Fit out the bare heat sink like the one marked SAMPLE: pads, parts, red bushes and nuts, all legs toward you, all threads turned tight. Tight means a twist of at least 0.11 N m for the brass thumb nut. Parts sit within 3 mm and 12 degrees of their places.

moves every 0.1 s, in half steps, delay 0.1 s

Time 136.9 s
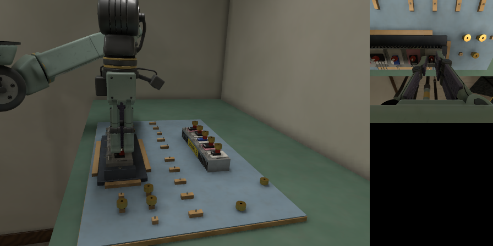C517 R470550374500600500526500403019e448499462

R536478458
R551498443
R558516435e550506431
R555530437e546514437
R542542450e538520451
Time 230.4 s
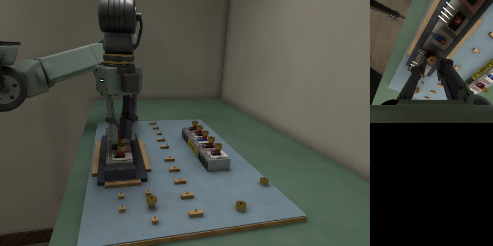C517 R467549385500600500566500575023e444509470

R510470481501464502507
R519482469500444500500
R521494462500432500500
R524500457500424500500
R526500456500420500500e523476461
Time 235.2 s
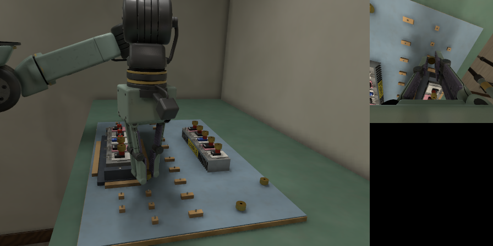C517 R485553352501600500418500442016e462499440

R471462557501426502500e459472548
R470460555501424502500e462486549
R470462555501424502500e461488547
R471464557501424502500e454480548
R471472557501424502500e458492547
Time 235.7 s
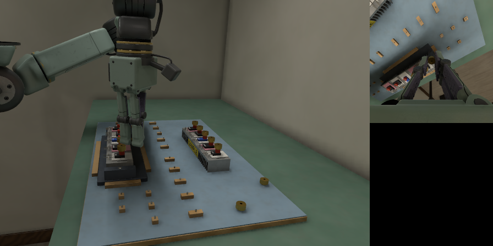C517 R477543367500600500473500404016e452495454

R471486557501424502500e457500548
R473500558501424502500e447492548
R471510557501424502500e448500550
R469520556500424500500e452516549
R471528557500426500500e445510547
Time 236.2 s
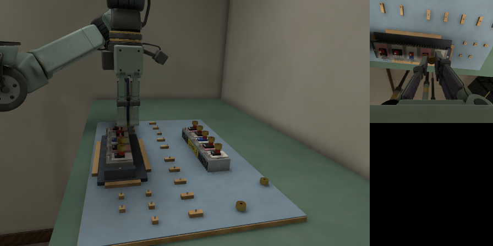C517 R470540383500600500541500409016e439493467

R475530551501432502500e441496538
R477528545501438502500e452506533
R486520530500458500500e476522525
R493512516500478500500e496524514
R495508507e502518506
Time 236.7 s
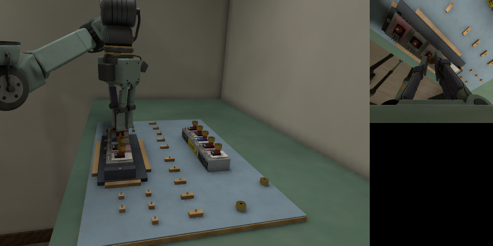C517 R464547395500600500584500446016e427497478

R500504503
hold
R500502500
hold
hold
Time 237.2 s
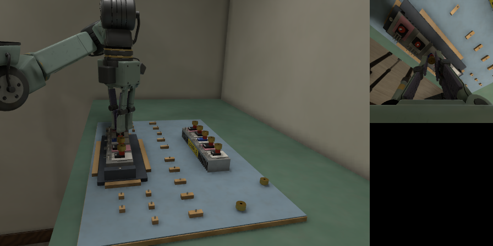C517 R463548396500600500586500449016e427499479

hold
R500502500
R499506498
R499510498
R499510498
R500508500
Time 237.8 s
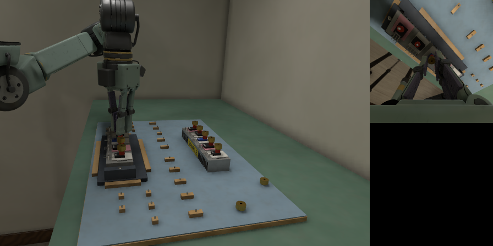C517 R463550396500600500586500449016e427500479

R500506500
hold
hold
R500502500500544500492
R500502500500586500500
R500502500500606500500e523538500
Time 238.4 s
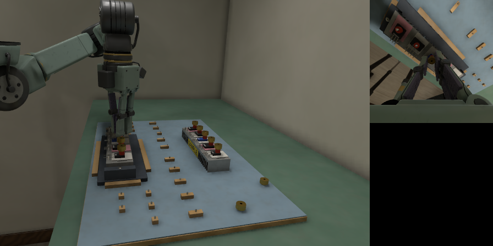C517 R463550396500600500580500440016e428502479

R500502500500608500504e514524499
R499502498500608500500e503504500
R499502498500610500500e501504502
R499502498498610501500e500498497
R499502498500610503500e500498500
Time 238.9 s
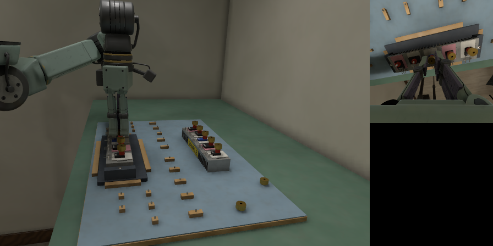C517 R463550396501600500495500400016e431507479

R499502498500610500500e504506499
R499502498500610500500e500500500
R499502498498610501500e502502499
R499502498498608501500e502502499
R497502497498610501500e500500500
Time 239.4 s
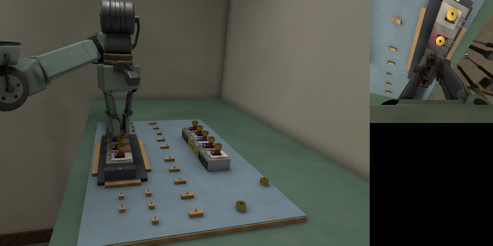C517 R463551396500600500414500449016e431507479

R496502498500610500500e502502499
R496502498500608500500e500500500
R497502500500608503500e503504500
R497502500500610503500e502502499
R497502500501610502500e500498500
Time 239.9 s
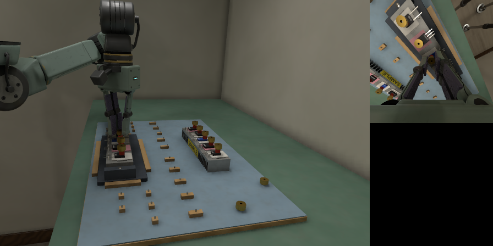C517 R464551396501600500410500544016e432507479

R497502500500610500500e503502497
R497502500500608500500e498498501
R497502500500608500500e500502500
R497502500500610500500e500502500
R498502501501610502500e500498500
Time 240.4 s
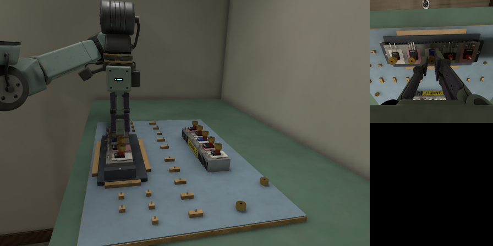C517 R463551396501600500487500599016e432507479

R498502501501606502500e501502502
R498502501501580502500
R498502501500552500500
R498502501500538500500
R498502501500536500500
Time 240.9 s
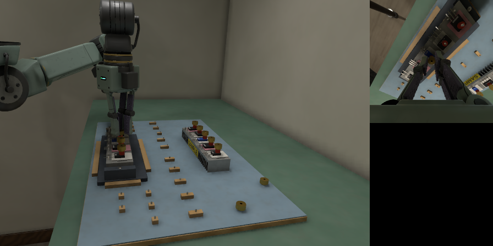C517 R463551396500600500561500579016e433510479

R498502501501536502500
R498502501501534502500
R498502501500522500500
hold
hold
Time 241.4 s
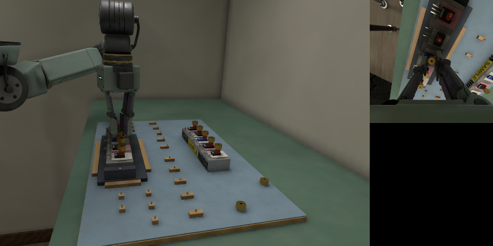C517 R463551396500600500581500558016e435514478

R501502502501500502510
R501502502501494502507
R501502502501456502500e485472504
R500500500500414500500
R500500500500394500500
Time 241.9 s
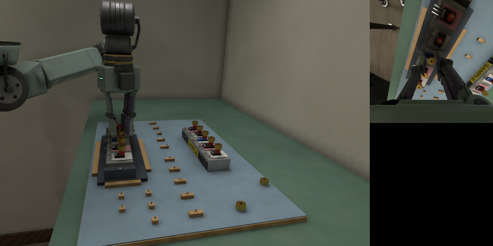C517 R463551396500600500574500567023e434512479

R500500500500394500500
R501500502500392500500
R500500500500392500500e476458496
R500500500500390500500e485474497
R500500500500390500500e497494497
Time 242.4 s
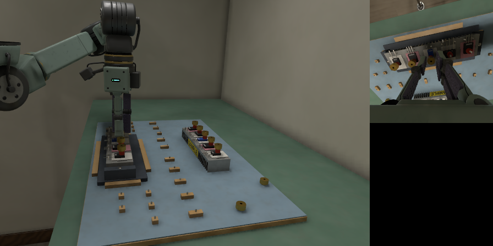C517 R463551396500600500485500599023e427498478

R500500500500390500500e504508502
R500500500500392500500e500500500
R500500500500390500500e500502500
R500500500502392499500e497496500
R500500500500390500500e499498498
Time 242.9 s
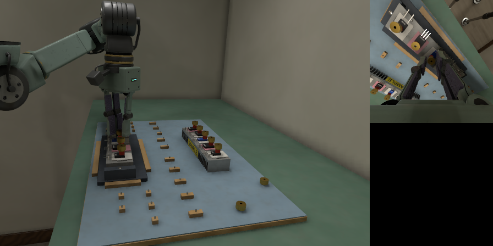C517 R463551396500600500409500541023e426498478

R500500500500392500500e503508503
R500500500500392500500e502502499
R500500500500390500500e500498497
R500500500500392500500e504506499
R500500500500390500500e502502499
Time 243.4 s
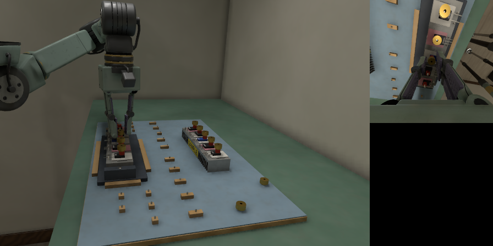C517 R464551396500600500416500445023e426497478

R500500500500390500500e499498498
R500500500500390500500e499498498
R500500500500390500500e502500499
R500500500501390502500e504502499
R500500500501390502500e504504499
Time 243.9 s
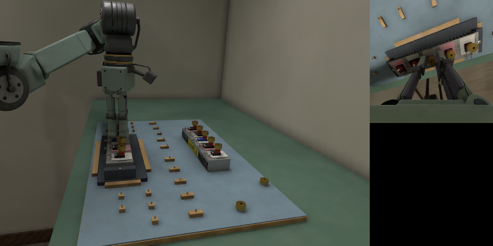C517 R464551396500600500502500400023e426498478

R500500500500392500500e496494498
R500500500502390499500e497496500
R500500500502392499500e499494498
R500500500500392500500e499496498
R500500500500406500487
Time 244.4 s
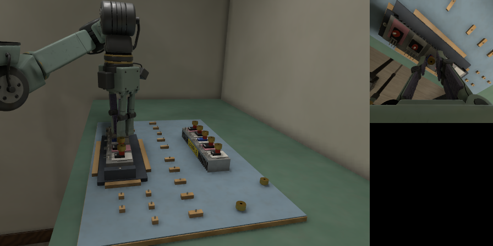C517 R464551396500600500585500447023e426497478

R500500500500480500500e503504500
R500500500500560500500
R500500500498602501500
R502500499500612500500e534562504
R502500499499614498500e518536500
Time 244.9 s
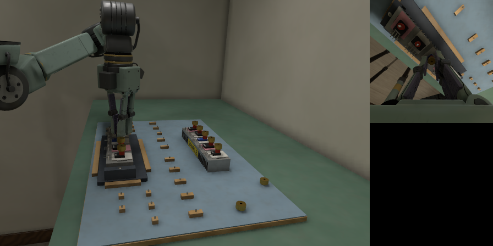C517 R463551396500600500584500446016e429502479

R502500499499614498494e507514499
R502500499500612500500e503502500
R502500499498612501500e502500499
R502500499498612501500e503506500
R502500499499612498500e500502500
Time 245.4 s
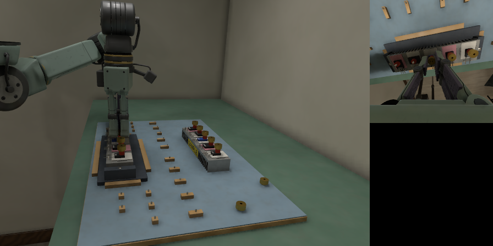C517 R463551396500600500497500400016e432507479

R500500500499612498500e500504500
R500500500498612501500e500500500
R500500500498610501500e494490499
R499500498500610500500e499494498
R499500498500610500500e502500499
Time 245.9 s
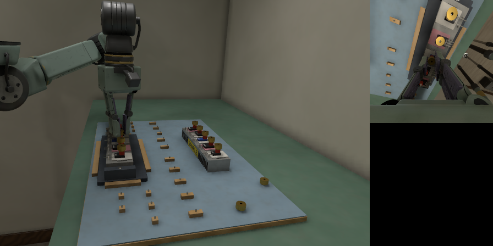C517 R464551396500600500413500450016e431506479

R500500500500612500500e500500500
R500500500498612501500e503506500
R500500500498610501500e500502500
R500500500500612500500e503504500
R500500500500612500500e502500499
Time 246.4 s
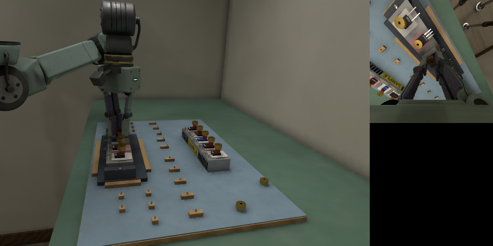C517 R464551396500600500412500547016e432507479

R500500500500612500500e498498501
R500500500500610500500e501506502
R500500500500610500500e498498501
R501500502500610500500e500500500
R501500502500610500500e501504502
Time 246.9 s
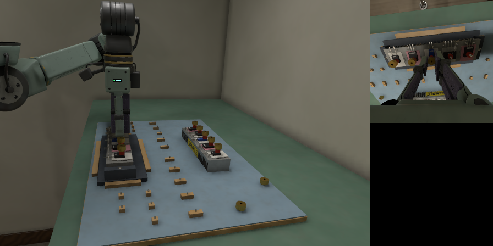C517 R463551396500600500495500600016e432507479

R501500502500612500500e511524501
R501500502500612500500
R501500502498602501500
R501498502498564501500
R501500502500524500500
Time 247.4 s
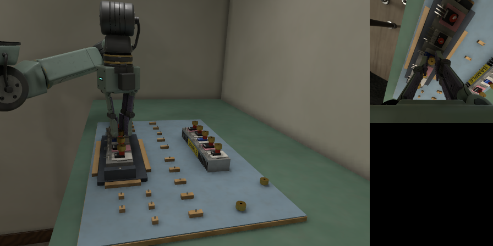C517 R463551396500600500581500559016e436515478

hold
hold
R501500502500500500510
R501500502500500500507
hold
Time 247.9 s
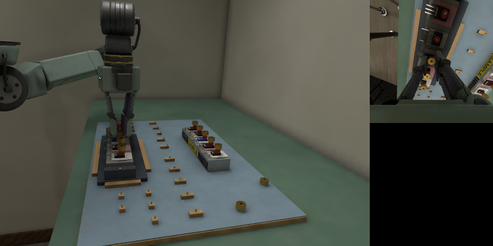C517 R463551396499600500587500549016e437517478

hold
R500500500500474500500
R500500500500432500500e480460504
R500500500502402499500
R500500500502390499500
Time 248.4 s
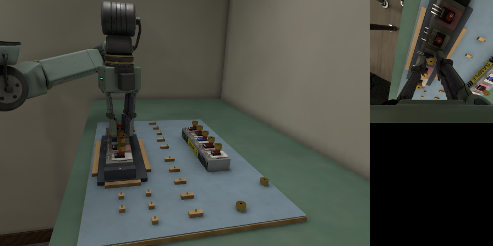C517 R464551396499600500574500567023e435513479

R499500498500390500500
R500500500500390500500
R500498500499388498500e472456497
R500498500499388498500e482472497
R500500500500390500500e494492499
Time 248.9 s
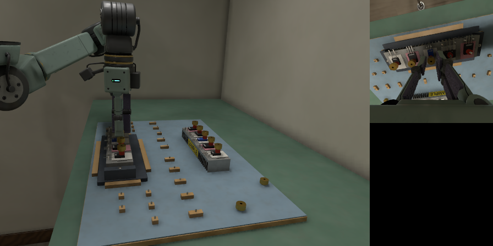C517 R463551396500600500482500598023e427499478

R500502500500390500500e503504500
R500500500500388500500e500502500
R500500500500390500500e500502500
R500500500500390500500e497494497
R500500500500390500500e500498500
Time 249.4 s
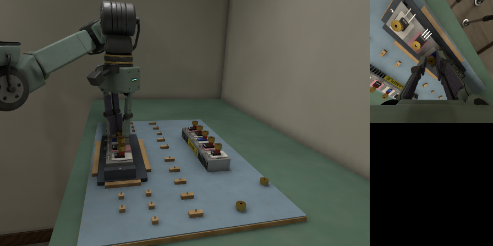C517 R463551396500600500407500537023e427498478

R500500500500388500500e504506499
R500500500500388500500e500500500
R500500500500388500500e499498498
R500500500500390500500e503506500
R500500500500390500500e500502500
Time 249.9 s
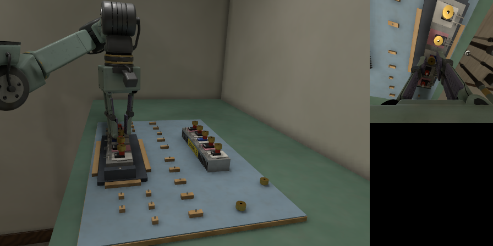C517 R463551396500600500420500440023e426497478

R500500500500388500500e499498498
R500500500503388500500e499494498
R500500500501390502500e500498500
R500500500500388500500e503504500
R500500500502388499500e501502502
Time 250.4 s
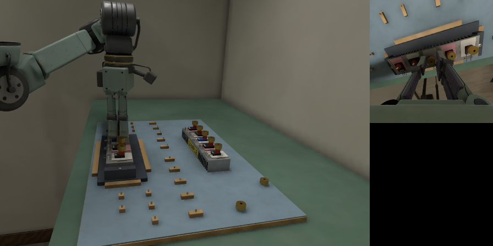C517 R463551396500600500508500400023e426497478

R500500500502390499500e500498500
R500500500500392500500e501504502
R500500500500388500500e493490498
R500500500500390500500e495490497
R500498500500436500487
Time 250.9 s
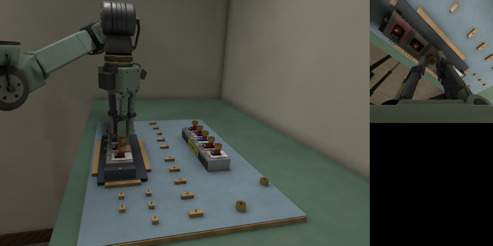C517 R463551396500600500589500454023e426497478

R500500500500524500500e519534505
R500502500500588500500
R502502499500610500500
R502500499500612500500e518530500
R502500499500614500493e511520501
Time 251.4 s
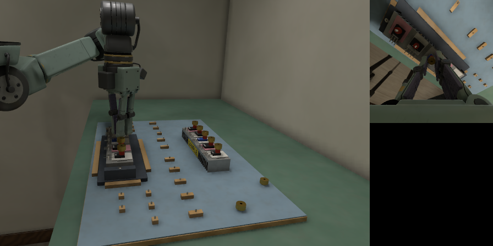C517 R463551396500600500578500437016e430505479

R502500499500612500500e504504499
R502500499498612501500e502500499
R502500499498614501504e501504502
R502500499497614500500e497502503
R502500499497612500500e494494502
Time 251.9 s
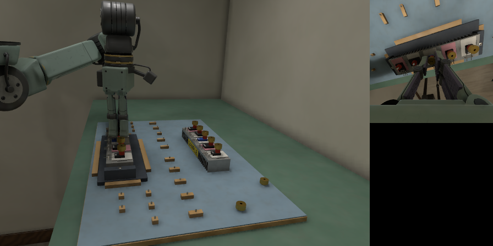C517 R463551396499600501487501401016e432507479

R500500500499612498500e497498500
R500500500500612500500e497494500
R500500500500610500500e503506500
R500500500500612500500e502502499
R500500500498610501500e500500500
